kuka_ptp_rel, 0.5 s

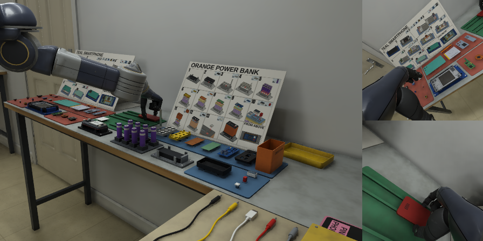R joints 33 72 -88 77 44 -62 51, 628 -146 21, 0 0 -100, 100 0 0, 27, tips 15 18 124, 15 76 125, 6 45 62, -10 43 56, -22 42 51. L joints -75 -66 146 125 93 -112 8, 268 393 236, 0 0 -100, -100 0 0, 96, tips 15 12 123, 21 -106 124, 4 -106 125, -13 -107 122, -28 -104 102. Torso joints 525. Base. Camera -256 -1059 385, 74 61 -29, 64 -76 3

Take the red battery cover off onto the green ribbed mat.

R: GRIP(36.1)
R: SET_thumb({thumb_x -1.6, thumb_y -25.0, thumb_z 3.4})
R: SET_index({index_x -2.4, index_y 25.9, index_z 4.0})
R: SET_middle({middle_x 0.0, middle_y -0.5, middle_z 5.3})
R: SET_ring({ring_x 0.3, ring_y -0.9, ring_z 3.4})
R: SET_little({little_x 0.3, little_y -1.6, little_z 1.8})
